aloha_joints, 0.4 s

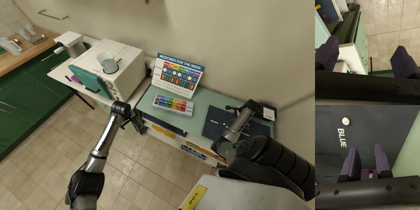R joints -2 17 86 88 3 -104 57, 52 -696 967, 0 0 -100, 60 -80 0, 27. L joints 51 -1 -64 75 45 -100 62, 512 -76 1077, 0 0 -100, 0 100 0, 94. Torso joints 580. Base. Camera 209 -45 1713, 37 -34 -87, -67 -74 0
[0.893, -0.017, -1.111, 1.302, 0.782, -1.746, 1.080, 1.00, -0.039, 0.297, 1.507, 1.529, 0.061, -1.819, 1.001, 0.29, 0.580, 0.000, 0.000, 0.000]

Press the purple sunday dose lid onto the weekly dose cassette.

[0.894, -0.017, -1.111, 1.301, 0.782, -1.747, 1.080, 1.00, -0.122, 0.458, 1.706, 1.244, 0.062, -1.707, 1.062, 0.29, 0.580, 0.000, 0.000, 0.000]
